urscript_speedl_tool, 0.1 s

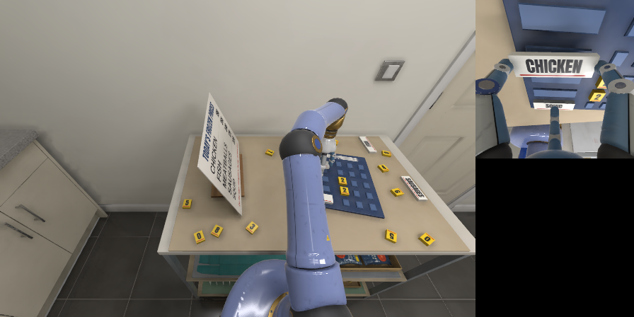R 331 608 552, -3 98 -18, 78 -9 -62, 126, tips 0 -77 147, 63 38 148, -54 31 151. Base. Camera 682, 0 71 70, 100 0 0

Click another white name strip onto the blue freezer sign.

speedl(in_tool([0.003, 0.008, 0.025, 0.02, -0.02, 0.08]), a=5)
rq_move(56)
set_thumb([0.000, 0.012, 0.010])
set_index([0.012, -0.006, 0.008])
set_middle([0.000, 0.000, 0.000])
set_base([0.000, 0.000, 0.00])
